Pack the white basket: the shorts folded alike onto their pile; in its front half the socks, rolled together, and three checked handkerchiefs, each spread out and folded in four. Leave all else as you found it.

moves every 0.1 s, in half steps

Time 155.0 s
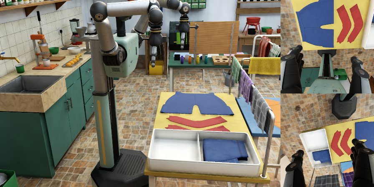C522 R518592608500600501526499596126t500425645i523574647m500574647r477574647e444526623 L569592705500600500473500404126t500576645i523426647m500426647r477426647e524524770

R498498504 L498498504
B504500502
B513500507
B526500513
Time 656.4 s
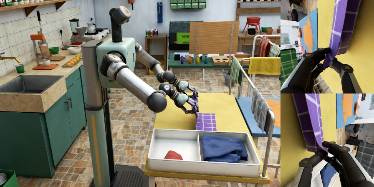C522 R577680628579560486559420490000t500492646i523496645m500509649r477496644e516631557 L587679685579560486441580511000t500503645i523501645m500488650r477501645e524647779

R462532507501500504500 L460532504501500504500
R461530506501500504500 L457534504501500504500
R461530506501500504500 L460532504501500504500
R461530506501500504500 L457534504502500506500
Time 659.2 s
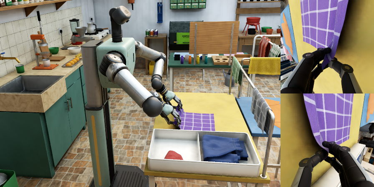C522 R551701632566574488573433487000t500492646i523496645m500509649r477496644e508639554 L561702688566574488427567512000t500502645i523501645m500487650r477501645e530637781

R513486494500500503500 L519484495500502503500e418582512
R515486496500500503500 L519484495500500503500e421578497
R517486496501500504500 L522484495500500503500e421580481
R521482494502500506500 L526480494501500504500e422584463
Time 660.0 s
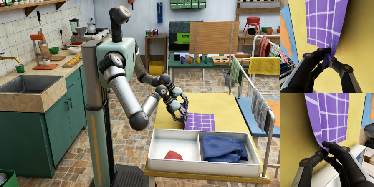C522 R561694629558581490579441486000t500492646i523496645m500509649r477496644e492659560 L572694686559580489421560514000t500502645i523501645m500487650r477501645e498671767

R528476493500500510500 L531474493502498509500
R528476493502500509500 L528476493502500509500
R526476494502500509500 L527476492503500510500
R525480493502500509500 L527480492503500510500
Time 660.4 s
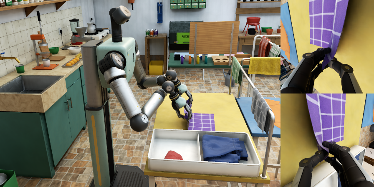C522 R568689627552585491584447485000t500492646i523496645m500509649r477496644e492664567 L578689685552585491416553514000t500502645i523501645m500487650r477501645e499677753

R528484493500500510500 L529482492502500509500
R526486494502500512500 L529486492500500510500
R526490494503500510500 L528492493502500512500
R526498494502500512500 L528498493503500513500
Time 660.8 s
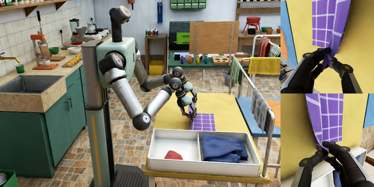C522 R574687626544589493588455485000t500492646i523496645m500509649r477496644e495667575 L585687683545589492412545515000t500502644i523501645m500487650r477501645e504678742

R528504493501500514500 L529502492503500513500
R529508492503500513500 L529508492503500513500
R528512493503500513500 L529514492503500513500
R527516492501502514500 L529516492503500513500
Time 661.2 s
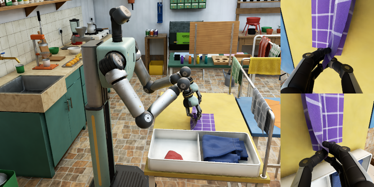C522 R581689624534594494592465484000t500492646i523496645m500509649r477496644e499668583 L592689681535594494408535516000t500502644i523501645m500487650r477501645e510677732

R527518492501502514500 L528516493503500513500
R528518493503500513500 L529518495504500515500
R526518494503500513500 L528518493504500515500
R525516496503500513500 L526516494503500513500
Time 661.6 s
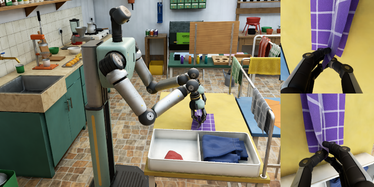C522 R587694623523597496596476483000t500492645i523496645m500509649r477496644e503668592 L599693680524597496404524517000t500502644i523501645m500487650r477501645e516675724

R525516496502500512500 L525516496502498512500
R525516496502500512500 L526518497502498512500
R523518494502500509500 L526518494500500510500
R523518494502500509500 L526518494502500509500
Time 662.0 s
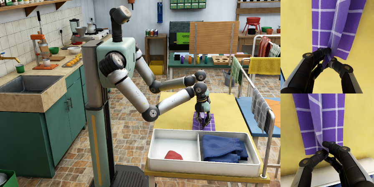C522 R593698622514599497597485483000t500492645i523496645m500509649r477496644e508667599 L605698679515599497402515517000t500502644i523501645m500487650r477501645e521671717

R522518495502500512500 L523518494503500510500
R520516497500500510500 L522516498503500510500
R519516498502500509500 L519516498500500510500
R513514497502500509500 L514514499502500509500
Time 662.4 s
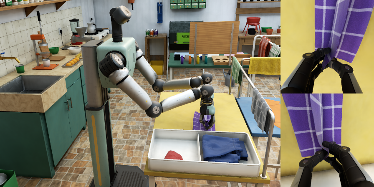C522 R597702621506600499598494482000t500492645i523496645m500509649r477496644e513663606 L610702678506600499402506517000t500502644i523501645m500487650r477501645e526667712

R506512498501500507500 L509512498502500506500
R506510498501500504500 L506512498501500504500
R504510499501500504500 L504510499500500503500
R503508500 L503508500500500503500
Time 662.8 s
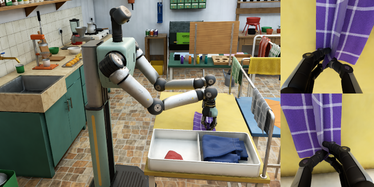C522 R599705620501600500598499483000t500492646i523496645m500509649r477496644e515661610 L612705677502600500401502517000t500502644i523501645m500487650r477501645e529665710

R500506500501500502500 L501504502500500503500
hold
L497498500
hold
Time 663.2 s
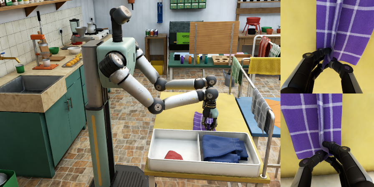C522 R600707620500600500598500483000t500492645i523496645m500509649r477496644e516661610 L612706677500600499401500517000t500502644i523501645m500487650r477501645e529664709

hold
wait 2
R499498498 L498500501
hold
hold
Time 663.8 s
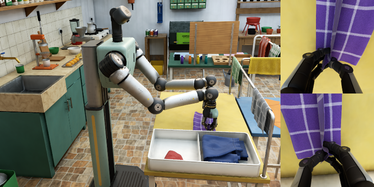C522 R600707620500600500598500482000t500492646i523496645m500509649r477496644e516660610 L612706677500600499401500517000t500502644i523501645m500487650r477501645e529664709

L498498501
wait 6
R500496500498500494500 L500498500501500494500
R502494499497500487500t500505497i500505501m500493497r500505501 L502496499498500488500t500497498i500496501m500509496r500496501
R499494498496500485500t500491499i500519502m500507498r500519503 L500496500499500486500t500513501i500483502m500496497r500483502
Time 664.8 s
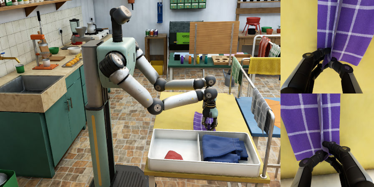C522 R600706620505600499598495483000t500492645i523497645m500509649r477497645e514662610 L613706677505600499402505517000t500502644i523500645m500487650r477501645e528665710

R499496498496500485500t500478500i500528502m500519498r500528503 L500496500497502484500t500527501i500471502m500485497r500471502
R500496500499500486500t500475500i500529501m500521498r500530501 L500494500496502485500t500528501i500477501m500483497r500477501
R500496500499498486500t500481500m500517499r500520500 L500496500497500487500t500523500i500481500m500484499r500481500
R503496500497498490500i500511500r500512500 L502496499498500488500m500492500
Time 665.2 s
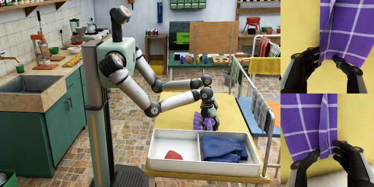C522 R601706620514599498597485483033t500474645i523523647m500525647r477523647e510666609 L613705677514599497403515517031t500523645i523476647m500475647r477477647e524669712

R503496500497500493500m500504500r500505500 L503496500498500491500
R502496499499500493500 L503496500499500493500m500499500
R502496499499500493500 L502498499501500494500t500501500
R503496500499500493500 L502496499498500494500
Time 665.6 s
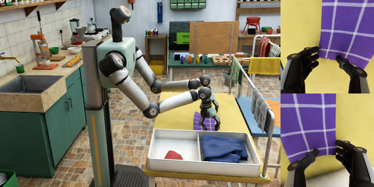C522 R602705620520598496596479484045t500468645i523530647m500531646r477531647e508667609 L615705677521598497404521517046t500533645i523469647m500469647r477469647e522670713

R504496499498500494500 L504496499498500494500
R503496497498500494500 L504496499499500493500
R503496497499500493500 L503494497499500493500
R502496499499500493500 L503496497499500493500
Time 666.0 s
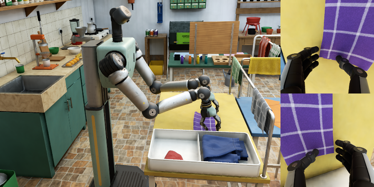C522 R603705619526596495595474484046t500467645i523530647m500531646r477531647e507668609 L616704677526596495405526517046t500533645i523469647m500469647r477469647e521671713

R503494500499500493500 L504496499499500493500
R504496499498500494500 L503496500498500494500
R506496501498500494500 L504496499498500494500
R506496501499500493500 L504496499499500493500
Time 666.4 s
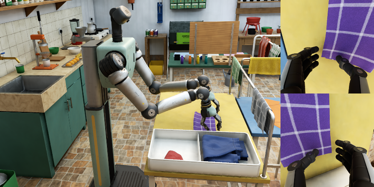C522 R605704619530595494594469484046t500467645i523530647m500531646r477531647e506669610 L617704676531595494406531517046t500533645i523469647m500469647r477469647e520672713

R504496499499500493500 L504496499499500493500
L502496499
hold
hold
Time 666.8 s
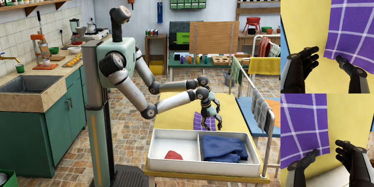C522 R606704619533594494593466484046t500467645i523530647m500531646r477531647e505669611 L618704676533594494407534517046t500533645i523469647m500469647r477469647e519672713

hold
hold
Le508494491
Re509494508
Le513490484
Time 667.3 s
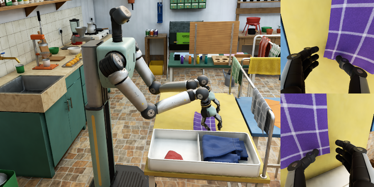C522 R606704619533594494593466484046t500467645i523530647m500531646r477531647e506669611 L618703676534594494407534516046t500533645i523469647m500469647r477469647e520672713

hold
Le513486482
Le515484477
R497490500t500501500m500499500r500499500 L497488500t500503500i500497500m500496500r500497500
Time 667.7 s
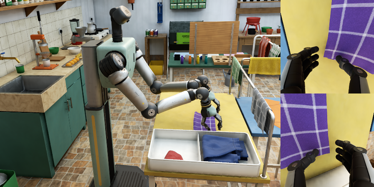C522 R606704619533594494593466484046t500467645i523530647m500531646r477531647e506669612 L618703676534594494407534516046t500533645i523469647m500469647r477469647e522669709

R497474500 L497476500t500507500i500493500m500493500r500493500
R497462500 L500468503t500510500i500491500m500490500r500490500
R498464501 L500466503t500508500
R498474501498494501500 L497468503499500498500
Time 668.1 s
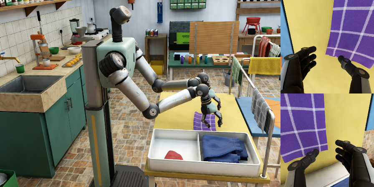C522 R606697619533594494593466484044t500468645i523530647m500530646r477530647e508667607 L618698676534594494407534516062t500540645i523461647m500461647r477461647e526668712

R498480504497482505500 L495468504499500496500i500498500
R496484508495474507500 L493472508499500493500
R496486511495472507500 L493474513498500491500
R495488517495470509500 L489476522497500490500
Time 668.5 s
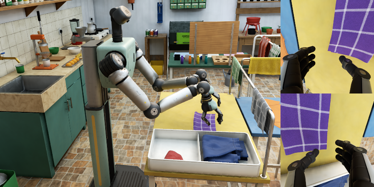C522 R606695620531595495595469499044t500468645i523530647m500530646r477530647e510666606 L618693678537593494409538516066t500542645i523460647m500459647r477459647e526668717

R495488522495468509500 L487474526497500490500
R494490525493470508500 L485476530498500491500
R494490528493470508500 L483476534500500490500
R493490529495470509500 L482478535500500490500
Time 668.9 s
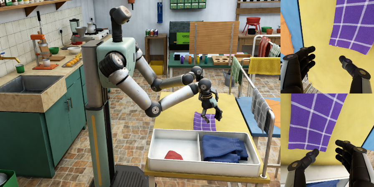C522 R605693625525597497594476522044t500468645i523530647m500530646r477530647e512664608 L615687684544589492412545516066t500542645i523460647m500459647r477459647e523671725

R491492530496470508500 L483478537498500491500
R491494530495470507500 L482478538498500491500
R493494529493468508500 L482476538498500491500
R493494529493470508500 L483476539498500491500
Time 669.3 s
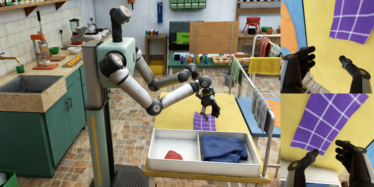C522 R603691632520598498588483545044t500468645i523530647m500530646r477530647e513663611 L612683692551586491416552515066t500542645i523460647m500459647r477459647e518673733

R493496526495470509500 L484476538498500491500e490502529
R492498522496470508500 L483474537500498490500e488504527
R493498521498472507500 L483472534498500488500e478508518
R492500519498472507500 L483470534499500486500e472514507
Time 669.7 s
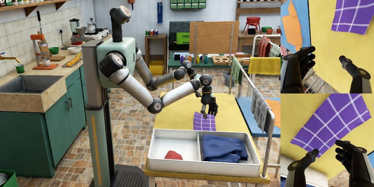C522 R602691639513599498574492567044t500468645i523530647m500530646r477530647e515661614 L608676701558581489420559514066t500542645i523460647m500459647r477459647e514675739

R491502518498472504500 L485468532497500484500e468516498
R491506518499472506500 L485468535496500483500e467516488
R493508516499472506500 L485468535496500483500e467516478
R494508515501470504500 L483468537497500484500e464518468
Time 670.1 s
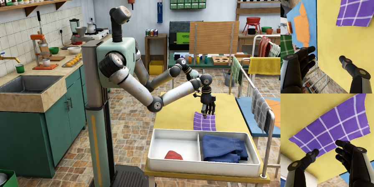C522 R601692642509600499560495580044t500468645i523530647m500530646r477530647e514661618 L606670708567574487428568513066t500542645i523460647m500459647r477459647e507679737

R491512515501472504500 L483466537497500484500e467516455
R491514515499472506500 L484464538499498483500
R491514515498472504500 L484464538499498483500
R491516515498472504500 L484466538497500484500
